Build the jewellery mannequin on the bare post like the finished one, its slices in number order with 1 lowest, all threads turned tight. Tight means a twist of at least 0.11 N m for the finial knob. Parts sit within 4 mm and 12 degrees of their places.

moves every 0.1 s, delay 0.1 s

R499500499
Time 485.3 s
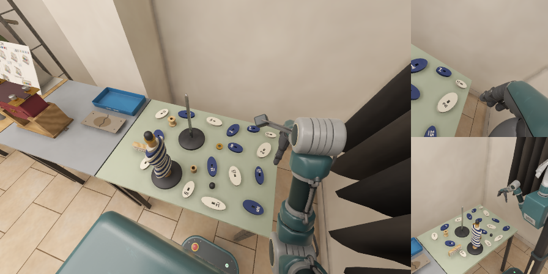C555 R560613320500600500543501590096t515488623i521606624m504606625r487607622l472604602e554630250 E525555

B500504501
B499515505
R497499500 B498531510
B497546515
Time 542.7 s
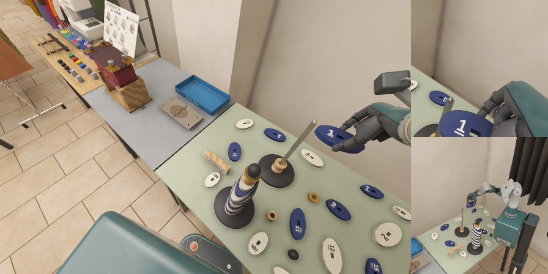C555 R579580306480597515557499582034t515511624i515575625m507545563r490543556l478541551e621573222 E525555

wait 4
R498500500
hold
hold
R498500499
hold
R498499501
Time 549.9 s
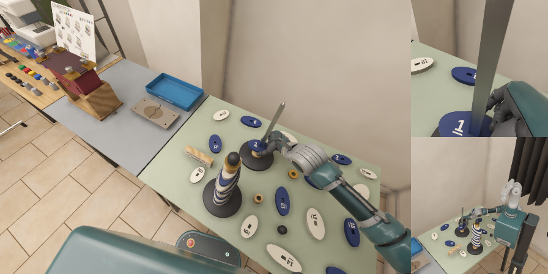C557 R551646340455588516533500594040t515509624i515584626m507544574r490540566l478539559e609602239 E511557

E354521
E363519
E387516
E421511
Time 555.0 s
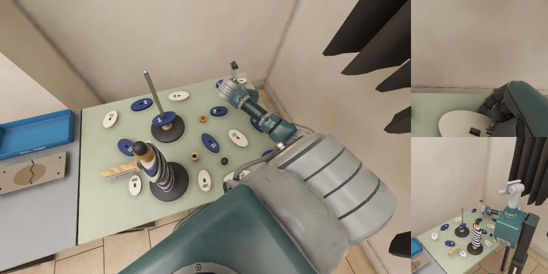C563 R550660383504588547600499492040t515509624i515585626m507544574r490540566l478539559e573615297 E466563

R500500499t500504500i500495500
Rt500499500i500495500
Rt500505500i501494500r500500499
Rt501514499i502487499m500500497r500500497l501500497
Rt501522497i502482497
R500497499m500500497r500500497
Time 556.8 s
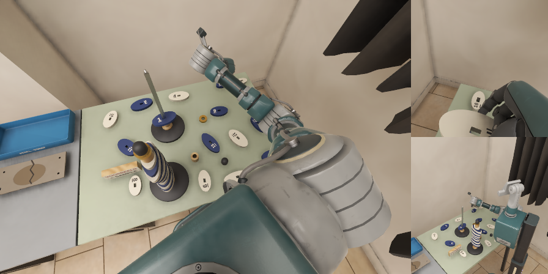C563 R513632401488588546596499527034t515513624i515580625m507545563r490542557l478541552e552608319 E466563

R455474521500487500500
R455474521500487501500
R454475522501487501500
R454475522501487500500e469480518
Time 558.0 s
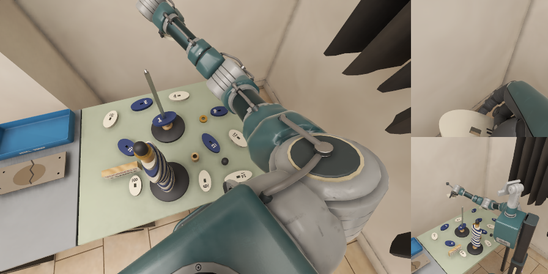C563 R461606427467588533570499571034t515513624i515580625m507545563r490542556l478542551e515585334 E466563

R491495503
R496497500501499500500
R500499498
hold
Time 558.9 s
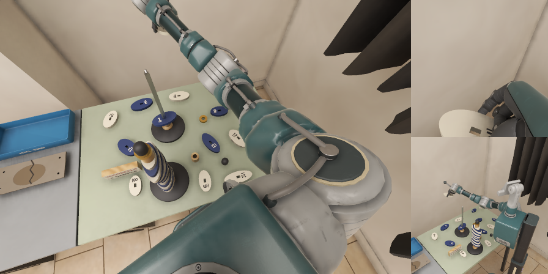C563 R456603430465588532566499575034t515513624i515580625m507545563r490542556l478542551e511581335 E466563

hold
hold
R500494485500495500500
R501488470500488500500e528517499
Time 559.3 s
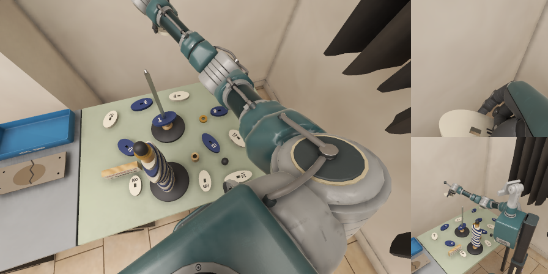C563 R456604429465588531566499575034t515513624i515580625m507545563r490542556l478542551e511581335 E466563

R503483455500482500500e540522498
R504480447500479500500
R503479443500478500500
R502478443500477500500
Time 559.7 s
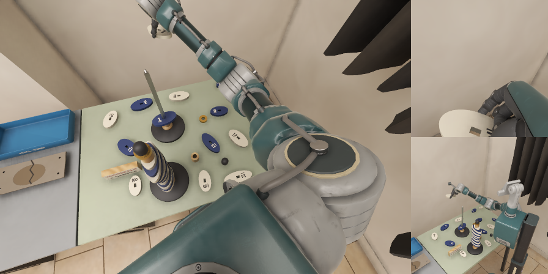C563 R457597411458588522545499589034t515513624i515580625m507545563r490542556l478542551e525589334 E466563

R501478443499477500500
R502478443499477500500e528503497
R502478444500477500500
R502478444500476500500
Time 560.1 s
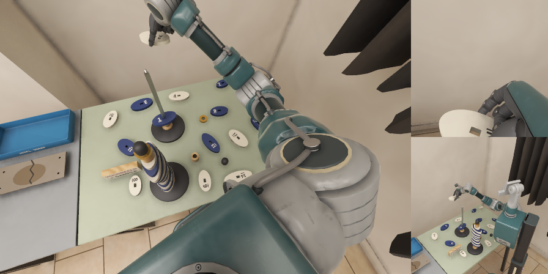C563 R458589388453588508516499599034t515513624i515580625m507545563r490542556l478542551e538594332 E466563

R501478443499476500500
R501477443499477500500
R501478443499477500500
R501480444499477500500t500521497r500501500
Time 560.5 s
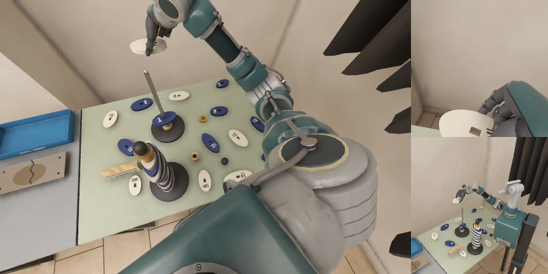C563 R458580366453588493484499599034t515513624i515580625m507545563r490542556l478542551e545594331 E466563

R501485449499479500500
R501492456500482500500
R501502469500487500500
R500509482500492500500
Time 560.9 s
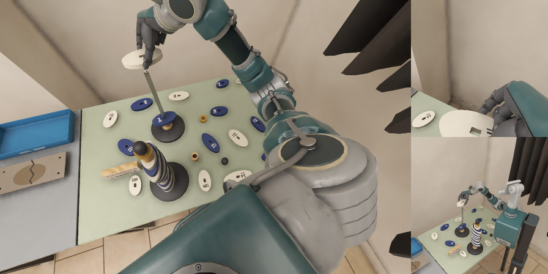C563 R459575346457588481458499591034t514513624i515580625m507545563r490543556l478542551e546594331 E466563

R499508492
R499503497499499500500
hold
hold
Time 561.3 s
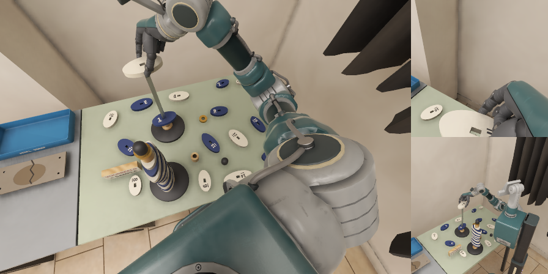C563 R459578344458588478454500589034t514513624i515580625m507545563r490543556l478542551e548596329 E466563

hold
R500501499
R500504499
R500505499
R500505498
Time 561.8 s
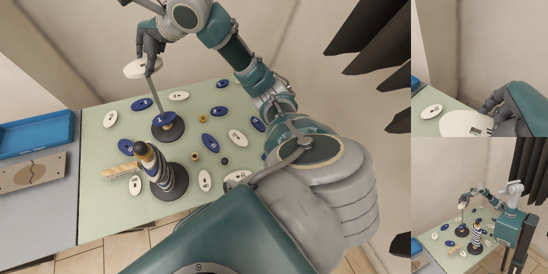C563 R459579344458588478454500589034t514513624i515580625m507545563r490543556l478542551e549596329 E466563

R500505498
R500505498
R499505499
R499505499
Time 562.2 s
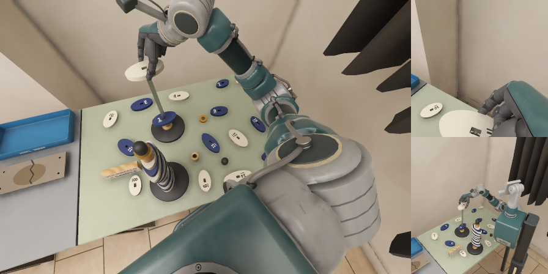C563 R459581344458588478454500589034t514513624i515580625m507545563r490543556l478542551e550597328 E466563

R499505498
R500505498
R500505498
R500504499
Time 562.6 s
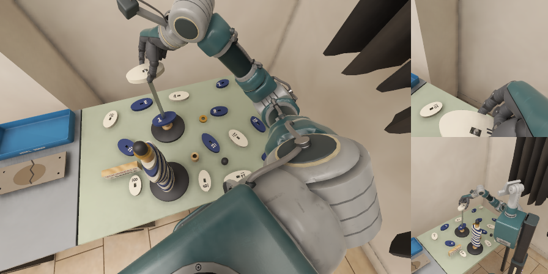C563 R459584344458588478454500589034t514513624i515580625m507545563r490543556l478542551e551599327 E466563

R500502498
hold
Rt502522497
hold
R499501499
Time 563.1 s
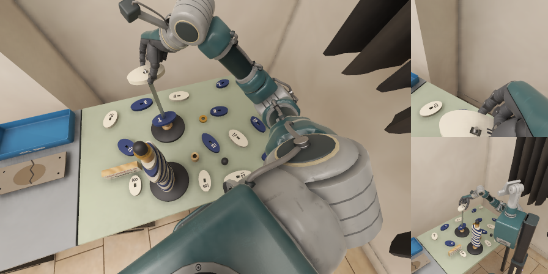C563 R459585344458588478454500589034t514513624i514580625m507545563r490543556l478542551e551599326 E466563

R499509499
R500520498
R500535498
R500545499
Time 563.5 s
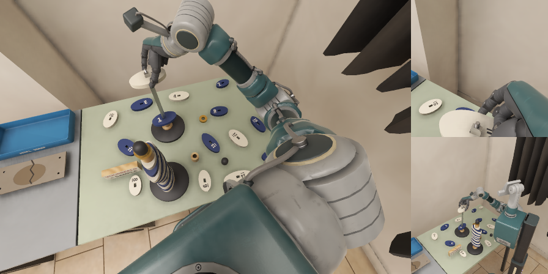C563 R459590344458588478454500589034t515513625i514580625m507545563r490543556l478542551e553601324 E466563

R500551499
R499553499
R499554498
R500553498
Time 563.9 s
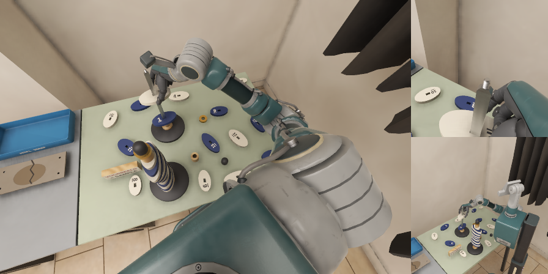C563 R459614344458588478454501589034t515513625i514580625m507545563r490543556l478542551e561610312 E466563

R500551498
R499548499
R499542499
R500533499
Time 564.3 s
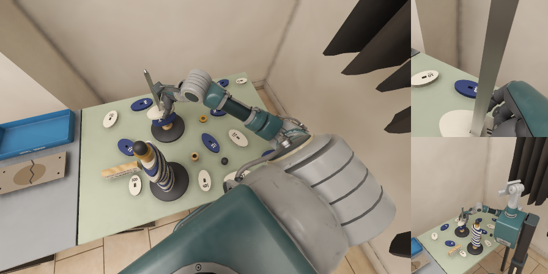C563 R459631344458588477454501589034t515513625i514580625m507545563r490543556l478542551e564614306 E466563

R500523498
R500515498t501516498i502484498
R500508499t501506500i501495500
R499503499t500499500i500501500
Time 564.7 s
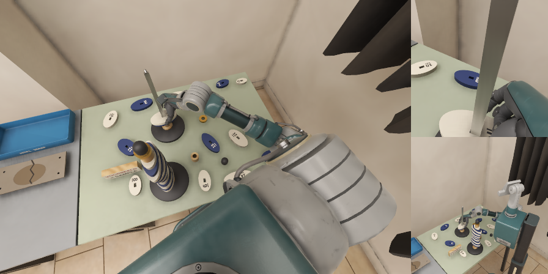C563 R459640344457588478454500589035t515513625i515580625m507545563r490543556l478542551e566617301 E466563

R499503499t499499500
Rt499498500i499502500
Ri500502500
Rt500496500i500505500m500500502r500499501l500499501
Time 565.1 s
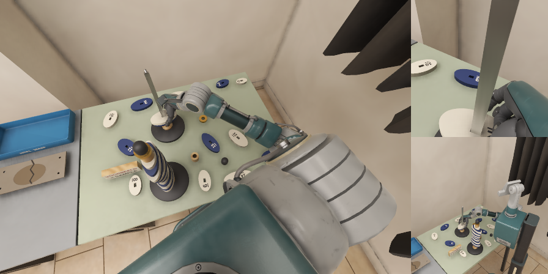C563 R459641344458588478454500589039t515510625i514582625m507545563r490543556l478542551e565617301 E466563

R501497499t500497500i500503500m500499505r500499502
R504489503501499500500t500494500i500506500m500500506r500498506l501498505e507491508
R507482509500497500500m500500506r500499504l501498504e509485515
R506482521500493500500m500500506l500500504e505482522
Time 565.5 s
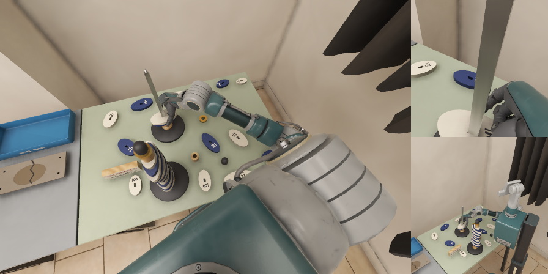C563 R461638346458588477452500588047t515504625i514589625m507544569r490541561l479540555e567614304 E466563

R501487532500490500500m500499505r500500502l500499504
R492493542500490500500
R483499545500492500500r500500502
R472506540501493500500r500500502l501500502
